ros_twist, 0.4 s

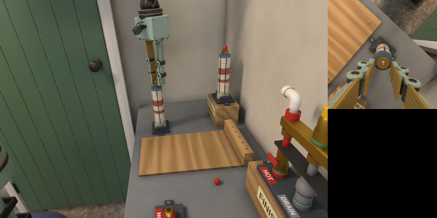R 725 261 245, 0 0 -100, -55 83 0, 36. Base. Camera 737 -580 534, 0 89 -46, 100 -5 -9

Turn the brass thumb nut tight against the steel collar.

twist: {linear: {x: -0.009, y: 0.008, z: 0.000}, angular: {x: 0.00, y: 0.00, z: 1.08}}
gripper: {position: 0.036}
cmd_vel: {linear: {x: 0.000, y: 0.000}, angular: {z: 0.000}}
